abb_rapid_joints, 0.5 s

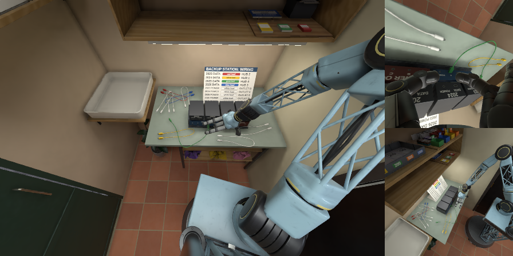R joints 24 38 37 131 18 9 -134, 557 186 125, 9 43 -90, -56 77 31, 34, tips 0 -32 157, 30 125 156, 0 24 160, -30 125 157. Torso joints 596. Base. Camera 8 222 895, 53 16 -83, 28 -96 0
MoveAbsJ [24.1,37.7,37.5,131.2,17.6,9.3,-134.5], vmax, fine, tool0;
g_MoveTo 33.5;
Set_thumb [0.0,-32.4,157.1];
Set_index [30.3,125.0,156.4];
Set_middle [0.0,24.4,160.1];
Set_ring [-30.3,125.2,156.6];
Set_torso [596.4];
Set_base [0.0,0.0,0.0];

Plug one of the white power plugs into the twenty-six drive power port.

MoveAbsJ [7.7,37.8,23.9,123.8,-7.1,19.4,-119.5], vmax, fine, tool0;
g_MoveTo 27.1;
Set_thumb [0.0,-26.5,157.8];
Set_index [30.3,124.8,157.5];
Set_middle [0.0,25.1,160.1];
Set_ring [-30.3,124.2,156.6];
Set_base [0.2,0.0,0.0];
